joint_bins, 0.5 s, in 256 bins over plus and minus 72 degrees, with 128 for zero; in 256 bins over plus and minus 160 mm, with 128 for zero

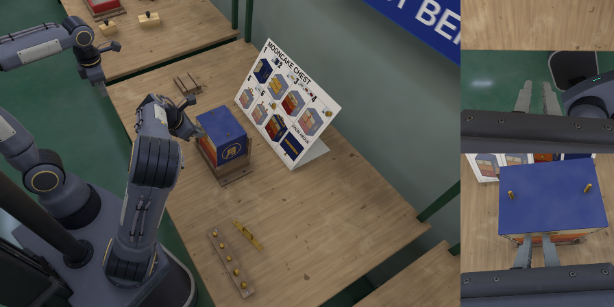R joints -31 28 11 105 -64 59 95, 484 -45 177, 55 -20 -81, -34 -94 0, 16. L joints -16 -1 -9 99 -20 85 -15, 362 270 260, 0 0 -100, -42 -91 0, 16. Torso joints 493. Base. Camera 27 -556 1023, 44 36 -82, 64 -77 0

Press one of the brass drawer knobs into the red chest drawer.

135 111 135 141 154 132 103 67 128 128 128 128 128 128 128 37 128 128 128 128
